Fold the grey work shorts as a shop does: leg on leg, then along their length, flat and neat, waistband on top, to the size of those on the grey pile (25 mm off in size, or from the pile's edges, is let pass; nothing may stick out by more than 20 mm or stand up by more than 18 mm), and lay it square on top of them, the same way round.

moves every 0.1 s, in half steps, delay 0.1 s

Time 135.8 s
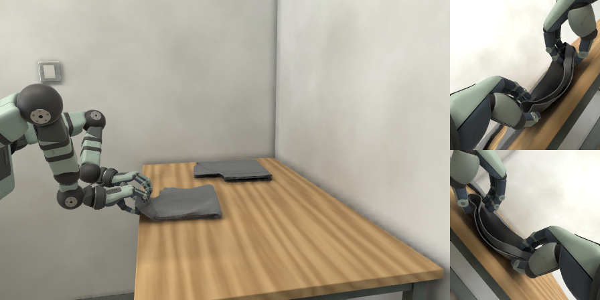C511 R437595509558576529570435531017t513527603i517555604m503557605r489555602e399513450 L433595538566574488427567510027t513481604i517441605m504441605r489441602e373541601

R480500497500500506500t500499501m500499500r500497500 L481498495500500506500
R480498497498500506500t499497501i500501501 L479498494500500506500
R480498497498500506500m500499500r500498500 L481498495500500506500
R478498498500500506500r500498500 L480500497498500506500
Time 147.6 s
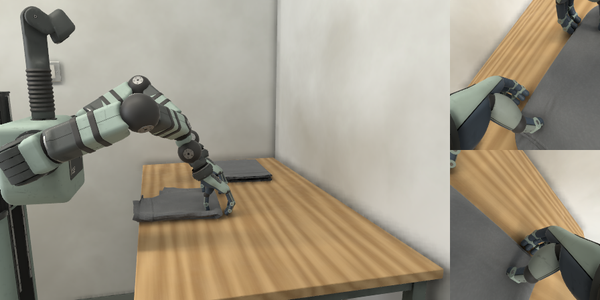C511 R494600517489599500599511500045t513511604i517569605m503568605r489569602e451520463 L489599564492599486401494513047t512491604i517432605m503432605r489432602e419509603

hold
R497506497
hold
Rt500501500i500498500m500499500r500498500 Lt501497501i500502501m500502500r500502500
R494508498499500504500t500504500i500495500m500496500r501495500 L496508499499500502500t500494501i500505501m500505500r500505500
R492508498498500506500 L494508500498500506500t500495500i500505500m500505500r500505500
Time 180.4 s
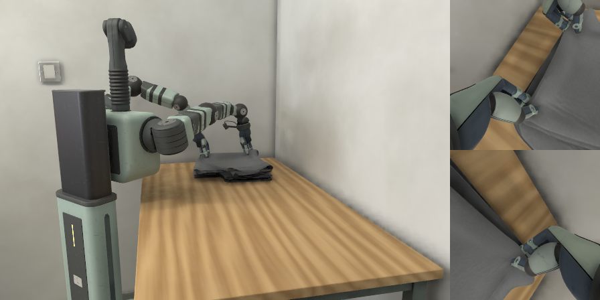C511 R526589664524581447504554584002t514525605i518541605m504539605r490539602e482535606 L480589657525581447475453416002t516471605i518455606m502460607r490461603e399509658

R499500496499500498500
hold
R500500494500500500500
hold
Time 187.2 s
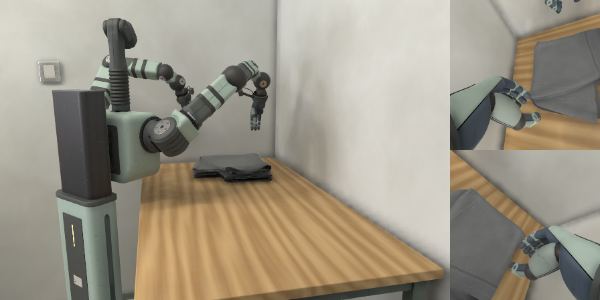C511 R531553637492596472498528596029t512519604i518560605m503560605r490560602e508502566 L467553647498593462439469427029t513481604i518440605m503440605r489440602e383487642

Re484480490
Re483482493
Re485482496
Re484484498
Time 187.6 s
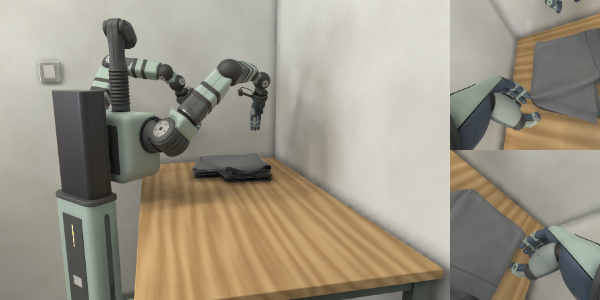C511 R531553636492596472498528596029t512519604i518560605m503560605r490560602e504496563 L466553647498593462439469427029t513481604i518440605m503440605r489440602e383487643

Re484486500
Re482488504
R498498499502500501500e481490507
Re483492510
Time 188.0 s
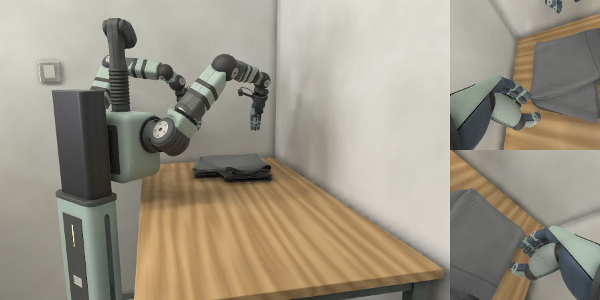C511 R531553636492596472499528596029t512519604i518560605m503560605r490560602e500492563 L466553647498593462439469427029t513481604i518440605m503440605r489440602e383487643

Re484494512
Re485496517
R496498499500500500500e487500519
Re489504520
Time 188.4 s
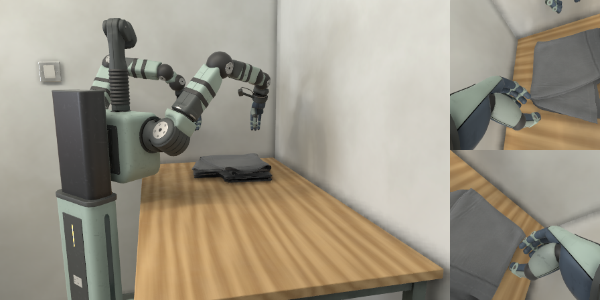C511 R531553636492596472499528596029t512519604i518560605m503560605r490560602e496490565 L466553647498593462439469427029t513481604i518440605m503440605r489440602e383487643

R498498499e492506523
Re493508525
Re495512528
Re497516528
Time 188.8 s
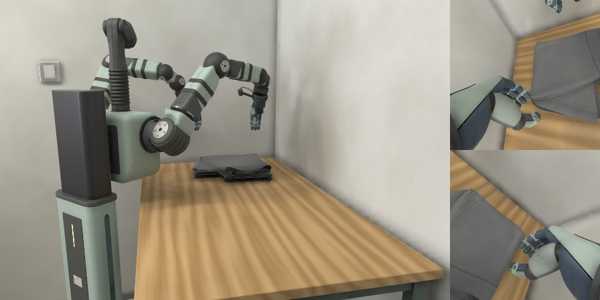C511 R531553637492596472499528596029t512519604i518560605m503560605r490560602e493490569 L466553647498593462439469427029t513481604i518440605m503440605r489440602e383487643

Re499518529
R497498495t500497500i500503500m500503500r500503500e500516525 Lt500503500i500498500m500498500r500497500
R495498486t500494500i500506500m500506500r500506500e495506511 L495498495t500506500i500494500m500494500r500494500
R494498476502500501500t500491500i500509500m500509500r500509500 L493498488501502498500t500509500i500491500m500491500r500491500
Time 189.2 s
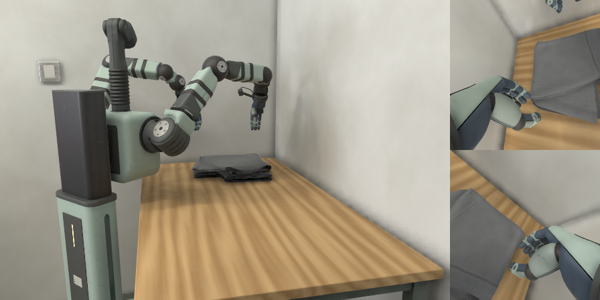C511 R531553636492596472499528596031t512518604i518561605m503561605r490562602e492493574 L466553647498593462439469427031t512482604i518439605m503439605r489438602e383487643

R492498467t500489500i500510500m500511500r500510500 L492496483502502499500t500511500i500489500m500489500r500489500
R491498463504500501500t500488500i500511500m500511500r500511500 L490494483502502499500t500512500i500489500m500489500r500489500
R493498457504500501500t500488500i500511500m500512500r500511500 L489494480502502501500t500512500i500489500m500489500r500489500e496500501
R493498455504500501500t500488500i500511500m500511500r500512500 L489494478502504501500t500512500i500490500m500489500r500489500
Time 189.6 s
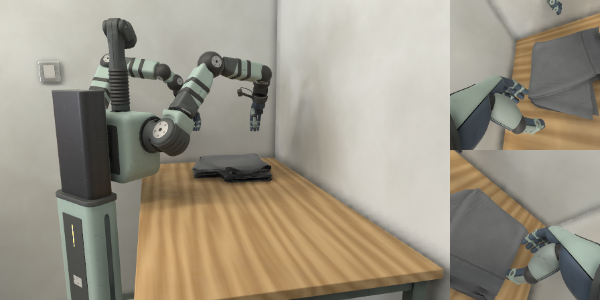C511 R530553629491596475499525597056t512505604i518574605m503574605r490574602e488489573 L465552644498593463438470427057t512495605i518426605m503426605r489426602e382486642

R493500450504500501500t500488499i500511499m500511500r500511500 L488496476502504499500t500512500i500489500m500489500r500491500
R492500444504502501500t501490499m500510500r500508500 L486494476502504499500t500510499m500489500r500492500
R489498441504502501500i500506499r500505500 L484494473502504499500i500494499r500494500
R489498439504500501500r500504500 L485494471504504499500r500495500
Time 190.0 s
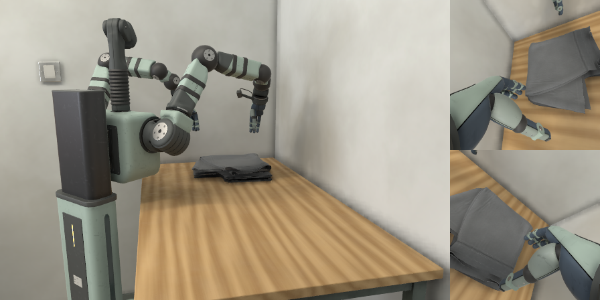C511 R528553618490597478500522598081t513491604i518586605m503588605r490587602e483485568 L462551639498594465436472429081t512509604i518413605m503412606r489414602e379485641

R492498438504500501500 L485494471504504499500
R492498436504500501500 L485494469502504499500
R490500435504500501500 L485494471502504499500
R490500437504502501500 L485494471502504499500
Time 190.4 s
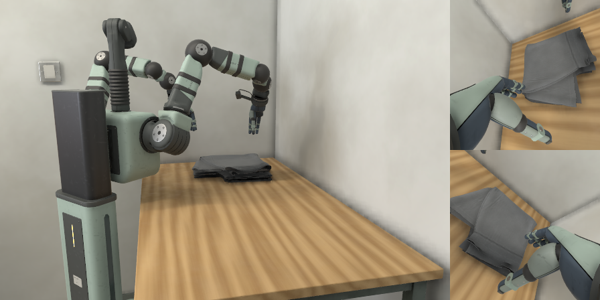C511 R527553604489598481500519598081t513489603i518589604m503589605r490590602e479480563 L460550632498595468433474430081t512510603i518411604m503410606r489410602e377484639

R490498437504502501500 L485494471502504499500
R489498439504500501500 L485494471504504499500
R491498442504500501500e492496490 L486494474504504499500
R492498444504500501500e496498501 L488496476502504501500
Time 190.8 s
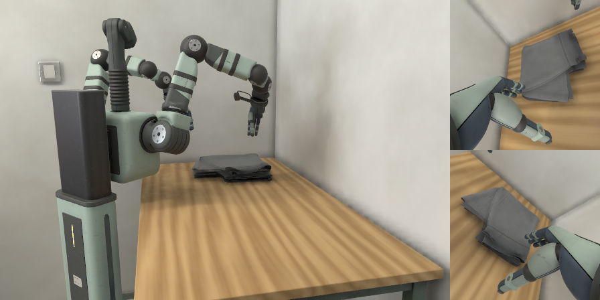C511 R525553591489598485500515599081t513489603i518589604m503589605r490590602e476478557 L457549626497595470431477431081t512510603i518411604m503410605r489410602e374482637

R493500450504500501500e497498495 L487496478502504501500
R493500455 L487496478502504499500
R493498457502502501500 L489494480e497502503
R493498463504502501500 L490494483502502499500e502504509
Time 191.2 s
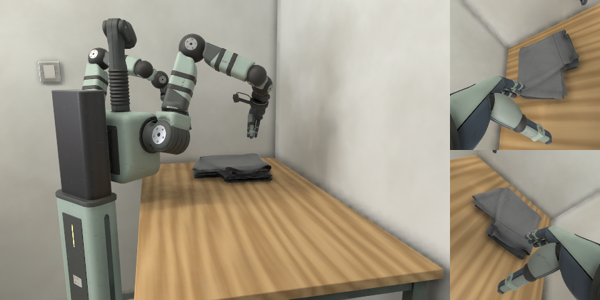C511 R524553580488598487501513599081t513489603i518589604m503589605r490590602e475477555 L454548621497596472429478433081t512510603i518411604m503410605r489410602e373481635

R494500469 L491498487e504504507
R496500476 L494498490500502500500e502504507
R497498487500500500500 L496498493500502500500e503502505
hold
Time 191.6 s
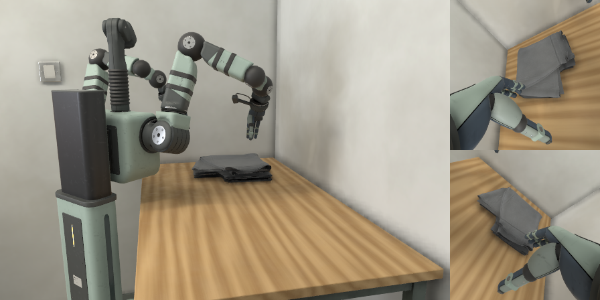C511 R523553574487599489501511599081t513489603i518589604m503589605r490590602e475476552 L453548619497596473428479434081t512510603i518411604m503410605r489410602e373482636

hold
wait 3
L498500501
hold
L496498501
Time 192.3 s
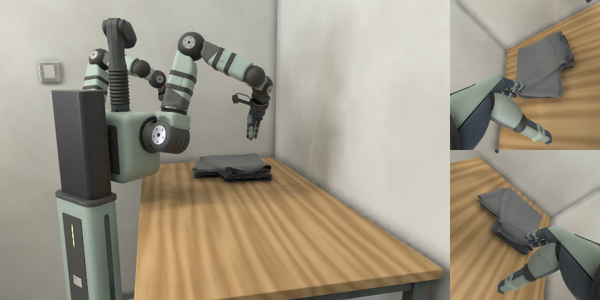C511 R523553574487599489501511599081t513489603i518589604m503589605r490590602e475476552 L453548619497596473428479434081t512510603i518411604m503410605r489410602e373482637

hold
R498498499
R496500501 L498500499
R487506511501498498500
R478512519502498494500
